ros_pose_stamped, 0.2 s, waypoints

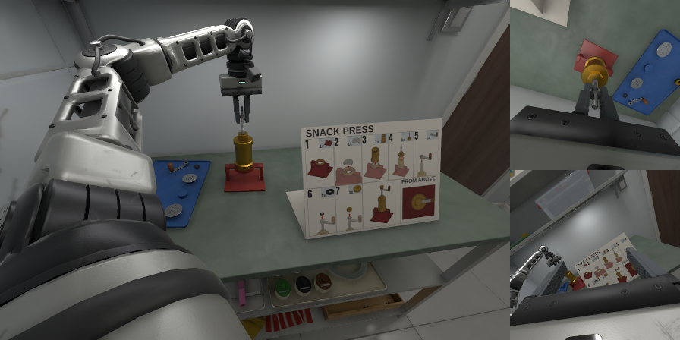R 407 -124 1218, 68 73 -7, 68 -67 -31, 110. L 421 513 1029, 0 0 -100, -89 45 0, 17. Base. Head 50 36. Camera 97 67 1231, 52 62 -59, 76 -64 0
right_pose: {position: {x: 0.4073, y: -0.1241, z: 1.2181}, orientation: {x: -0.708, y: -0.184, z: -0.576, w: 0.365}}
right_gripper: {position: 0.1100}
left_pose: {position: {x: 0.4210, y: 0.5134, z: 1.0290}, orientation: {x: 0.526, y: -0.851, z: 0.002, w: 0.000}}
left_gripper: {position: 0.0170}
base: {forward: 0.0000, left: 0.0000, turn_left: 0.000}
head: {pan: 0.871, tilt: 0.627}

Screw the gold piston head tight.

right_pose: {position: {x: 0.4069, y: -0.1243, z: 1.2181}, orientation: {x: -0.708, y: -0.184, z: -0.576, w: 0.365}}
left_pose: {position: {x: 0.4210, y: 0.5134, z: 1.0290}, orientation: {x: 0.398, y: -0.918, z: 0.002, w: 0.000}}
left_gripper: {position: 0.0000}
head: {pan: 0.868, tilt: 0.627}
